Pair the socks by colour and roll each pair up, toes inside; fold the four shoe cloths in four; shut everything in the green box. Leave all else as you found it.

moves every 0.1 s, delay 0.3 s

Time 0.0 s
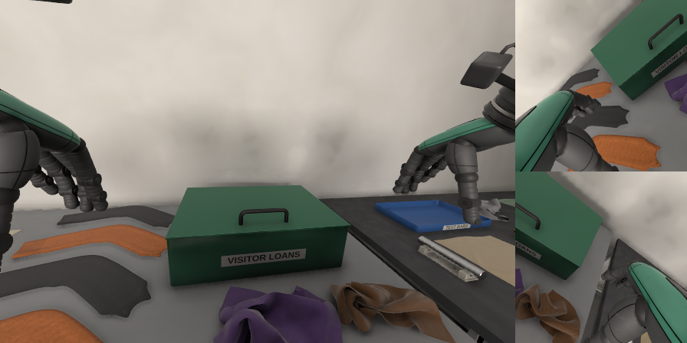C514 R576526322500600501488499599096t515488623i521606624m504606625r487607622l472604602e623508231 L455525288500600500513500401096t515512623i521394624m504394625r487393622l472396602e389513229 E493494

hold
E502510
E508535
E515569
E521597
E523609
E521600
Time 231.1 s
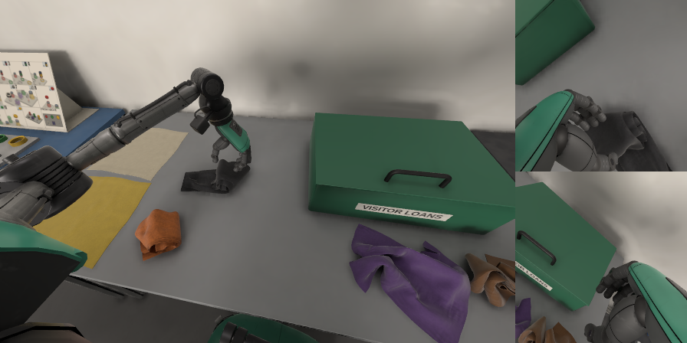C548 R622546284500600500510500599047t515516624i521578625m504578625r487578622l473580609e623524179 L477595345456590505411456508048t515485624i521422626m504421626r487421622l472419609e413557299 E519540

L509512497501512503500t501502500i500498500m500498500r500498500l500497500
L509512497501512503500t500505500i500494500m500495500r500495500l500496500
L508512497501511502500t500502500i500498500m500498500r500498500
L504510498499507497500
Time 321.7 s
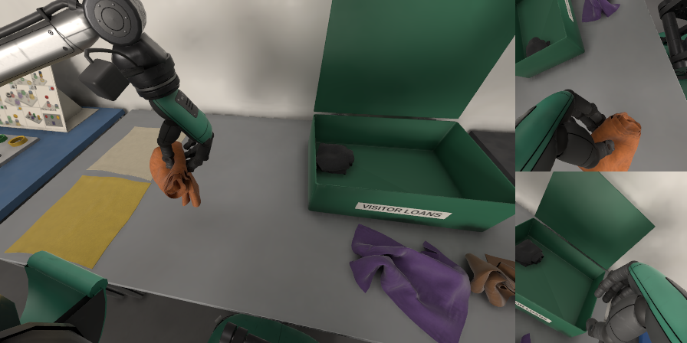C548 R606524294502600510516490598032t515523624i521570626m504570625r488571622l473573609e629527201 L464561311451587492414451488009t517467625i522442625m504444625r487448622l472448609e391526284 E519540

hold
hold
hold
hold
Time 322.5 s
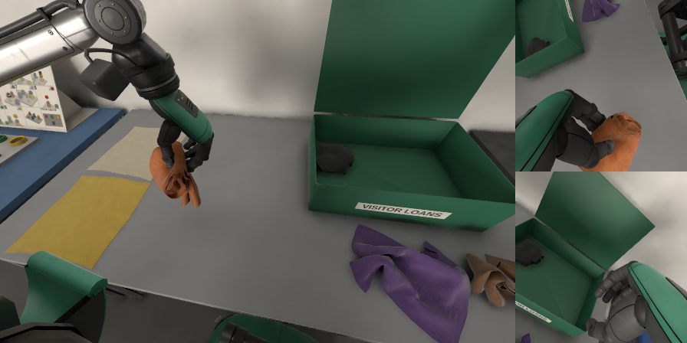C548 R606524294502600510516490598032t515523624i521570626m504570625r488571622l473573609e629527201 L464561311451587492414451488009t517467625i522442625m504444625r487448622l472448609e391526284 E519540

L534487511500504499500
L543486513500505499500
L544489513500505498500
L543491512501504498500
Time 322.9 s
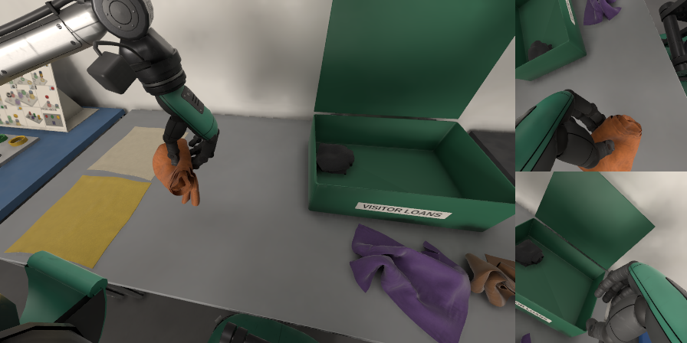C548 R606524294502600510516490598032t515523624i521570626m504570625r488571622l473573609e629527201 L471558314452587493413452491009t517467625i522442625m504444625r487448622l472448609e397524291 E519540

L542493511501504498500e536492524
L543495511501505498500e536492521
L544497511501505498500e539492519
L544499510500505498500e538494516
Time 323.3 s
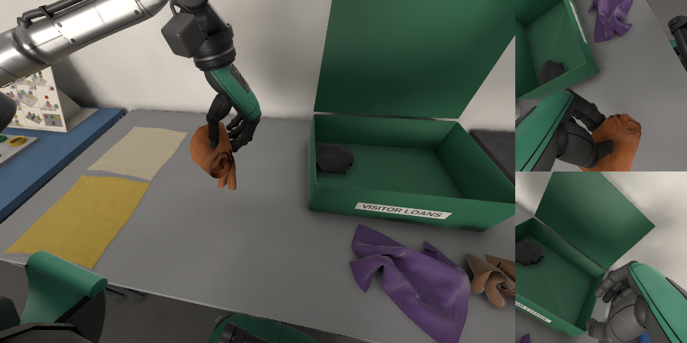C548 R606524294502600510516490598032t515523624i521570626m504570625r488571622l473573609e629527201 L487555318453588496412453496009t517467625i522442625m504444625r487448622l472448609e408522301 E519540

L544499510500505498500
L544501510501505498500
L544503509501504498500
L544504508501505498500
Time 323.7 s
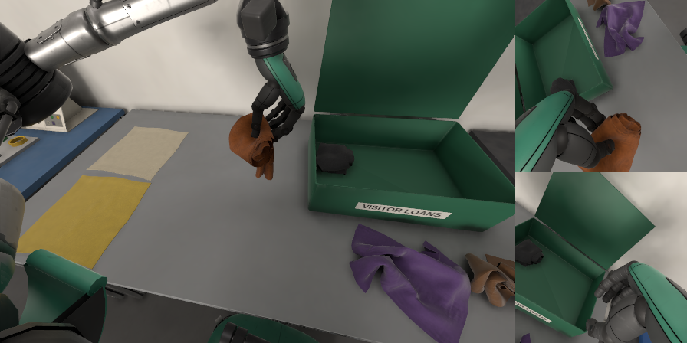C548 R606524294502600510516490598032t515523624i521570626m504570625r488571622l473573609e629528201 L506554323456590499410456503009t517467625i522442625m504444625r487448622l472448609e425519309 E519540

L544504508501505498500
L544505508501505498500
L544505508501505498500r501502500e540499498
L544506507501505498500e540498495
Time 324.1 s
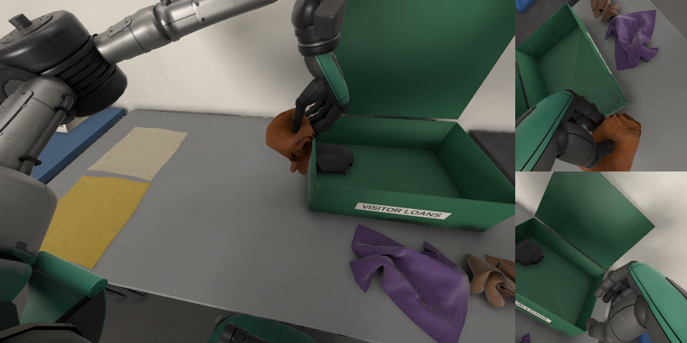C548 R606525294502600510516490598032t515523624i521570626m504570625r488571622l473573609e629527201 L526555327458591503410458509009t518467625i522442625m504444625r487448622l472448609e443519313 E519540

L540508506501504498500
L524515503500503497500
L506522501500501496500
L495525501500500496500
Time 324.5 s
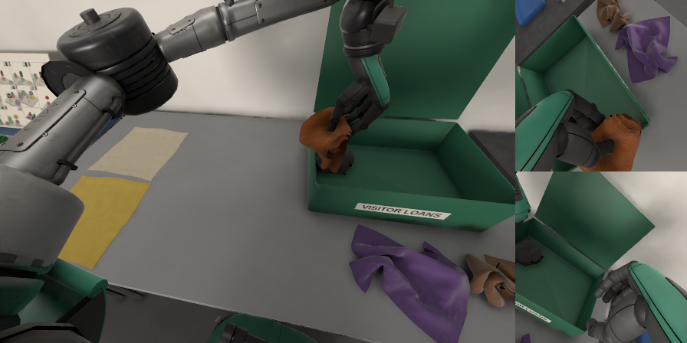C548 R606525294502600510516490598032t515523624i521570626m504570625r488571622l473573609e629527201 L547558331460592506410460515009t518467625i522442625m504444625r488449622l472448609e466519312 E519540

L493526500500500496500
L496529500
L498532500
L498533500e495512501
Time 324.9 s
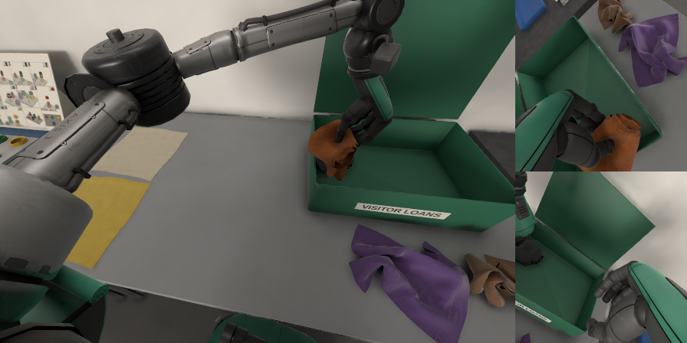C548 R606525294502600510516490598032t515523624i521570626m504570625r488571622l473573609e629527201 L548567331465593506408464516009t518467625i522442626m504444625r488449622l472448609e465523313 E519540

L498532499
L497532500
L497530500
L498519500
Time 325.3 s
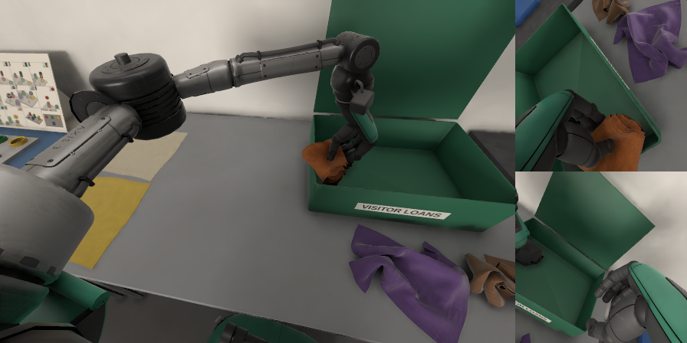C548 R606525294502600510516490598032t515523624i521570626m504570625r488571622l473573609e628527201 L547581331466594506408465516009t518467625i522442626m504444625r488449622l472448609e461530314 E519540

hold
hold
hold
hold
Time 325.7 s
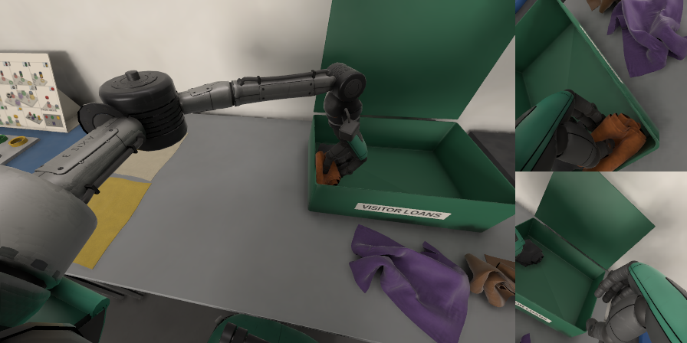C548 R606525294502600510516490598032t515523624i521570626m504570625r488571622l473573609e629527201 L546591331466594506408465516009t518466624i522442626m504444625r488449622l472448609e460535314 E519540

hold
hold
L499499499
hold
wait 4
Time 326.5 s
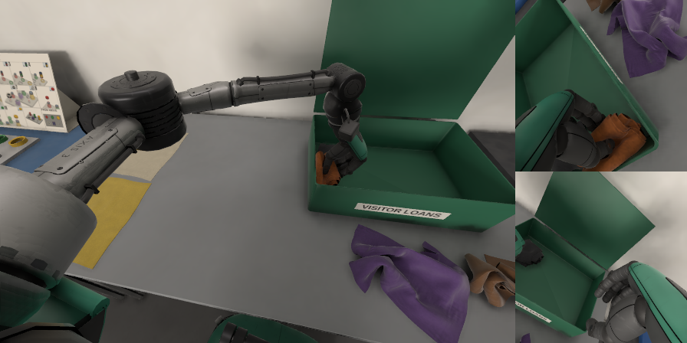C548 R606525294502600510516490598032t515523624i521570626m504570625r488571622l473573609e629527201 L546591331466594506408465516009t518466624i522442626m504444625r488449622l472448609e460535314 E519540

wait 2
L500508501
L501515501500501500500
L504516499
L509512499500500501500
L513510498
L516509497501500501500
